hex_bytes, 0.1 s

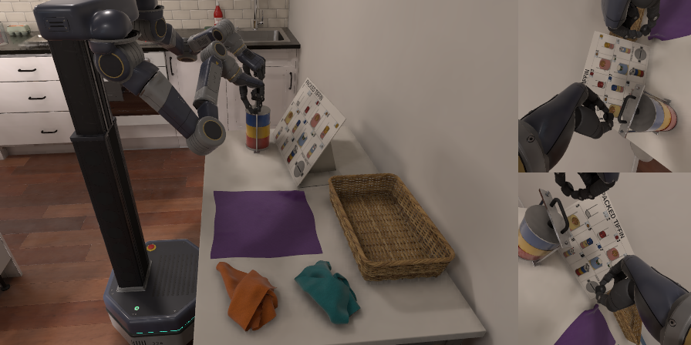R -9 512 1178, 20 95 -24, 87 -6 48, 6, tips 15 30 124, 17 58 126, 7 45 62, -10 43 56, -22 42 51. L -4 494 1383, 22 95 22, -82 5 57, 6, tips 15 -31 124, 16 -59 126, 7 -45 63, -10 -43 56, -22 -42 51. Base. Camera 1604, 0 55 83, 100 0 0

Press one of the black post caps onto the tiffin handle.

800800800800800800FFF800800800800800800800800800800800800800800800800800800800800800FFF8008008008008008008008008008008008008008008007F18857FF
